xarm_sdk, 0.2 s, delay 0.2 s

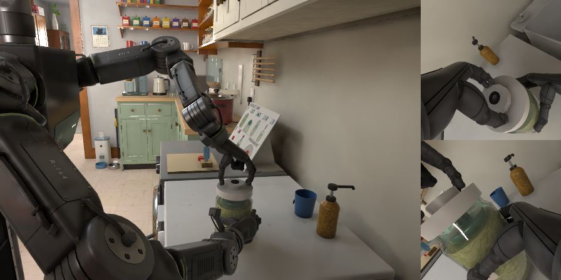R 532 -33 927, -2 98 -17, 100 2 0, 81, tips 13 -16 100, 18 93 103, 4 90 105, -10 89 102, -24 85 87. L 530 -24 1024, -1 0 -100, -100 9 1, 59, tips 13 -4 104, 20 -75 106, 5 -75 105, -8 -33 55, -18 -33 50. Base. Camera 315 -678 1324, 21 94 -26, 98 -21 2
right.set_servo_cartesian([532.2, -32.8, 926.9, 179.4, -80.1, 91.6])
right.set_gripper_position(850)
right.move_thumb(12.9, -16.4, 100.0)
right.move_index(17.8, 93.3, 102.5)
right.move_middle(3.6, 89.6, 105.3)
right.move_ring(-10.5, 88.6, 102.5)
right.move_little(-23.5, 85.1, 87.2)
left.set_servo_cartesian([529.7, -23.7, 1024.1, 179.7, -0.2, -95.1])
left.set_gripper_position(618)
left.move_thumb(12.9, -3.7, 104.3)
left.move_index(19.6, -74.9, 105.5)
left.move_middle(5.2, -74.9, 105.2)
left.move_ring(-8.1, -33.4, 55.3)
left.move_little(-17.9, -33.0, 49.7)
base.move(0.0, 0.0, 0.0)

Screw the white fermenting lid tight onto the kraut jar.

right.set_servo_cartesian([532.1, -32.9, 926.8, 180.4, -79.9, 90.6])
right.set_gripper_position(844)
right.move_thumb(11.8, -8.4, 102.0)
right.move_index(17.5, 85.0, 105.6)
right.move_middle(3.9, 82.8, 106.3)
right.move_ring(-10.3, 83.7, 103.6)
right.move_little(-23.6, 84.9, 87.3)
left.set_servo_cartesian([528.2, -24.8, 1024.8, 180.1, 0.3, -77.3])
left.set_gripper_position(603)
left.move_thumb(12.9, -5.9, 104.3)
left.move_index(19.6, -73.9, 105.5)
left.move_middle(5.2, -73.4, 105.2)
left.move_ring(-8.1, -33.5, 54.8)
left.move_little(-17.8, -33.0, 49.7)
base.move(0.0, 0.1, 0.0)
